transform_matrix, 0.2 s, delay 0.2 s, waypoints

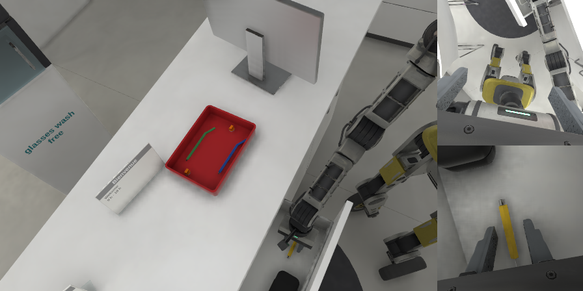R 508 36 720, 18 18 -97, 70 -71 -1, 36. L 273 61 1360, 0 0 -100, 0 -100 0, 110. Camera 658 225 1836, -1 -50 -87, -96 26 -14
right matrix: 0.688 0.703 0.178 0.508 0.679 -0.711 0.183 0.036 0.255 -0.005 -0.967 0.720; gripper: 0.036
left matrix: 1.000 0.002 0.001 0.273 0.002 -1.000 -0.002 0.061 0.001 0.002 -1.000 1.360; gripper: 0.110

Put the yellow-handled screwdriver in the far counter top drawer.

right matrix: 0.686 0.703 0.188 0.502 0.677 -0.711 0.190 0.043 0.267 -0.003 -0.964 0.798
left matrix: 1.000 0.002 0.001 0.273 0.002 -1.000 -0.002 0.061 0.001 0.002 -1.000 1.359
